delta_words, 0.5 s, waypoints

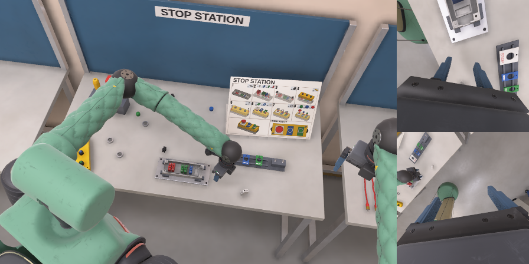R 443 876 424, 0 100 0, 80 0 -59, 110. L 120 1437 712, -13 99 2, 62 7 78, 52. Base. Camera 1525, 1 84 54, 100 -2 0

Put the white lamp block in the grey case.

R right 0 tipaway 0 L right 112 down 17 near 44 tipnear 3 cw 26 tipright 7 B500500500
